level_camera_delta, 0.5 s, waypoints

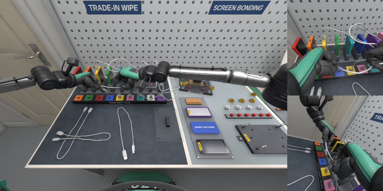R -109 349 372, -47 88 7, -75 -43 50, 0, tips 18 40 107, 19 53 108, 7 44 63, -10 43 56, -22 42 51. L -217 369 389, 57 82 8, 20 -5 -98, 0, tips 10 -42 124, 18 -47 124, 6 -44 65, -10 -43 57, -22 -41 52. Base. Head 0 43. Camera 489, 0 74 67, 100 0 0

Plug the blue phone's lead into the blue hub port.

R515546508501503507500t500507496i501494496m500500500r500500500l500500500 L513532509500509500501t506494499i500505498m500499501r500501502l501501502 B500500500
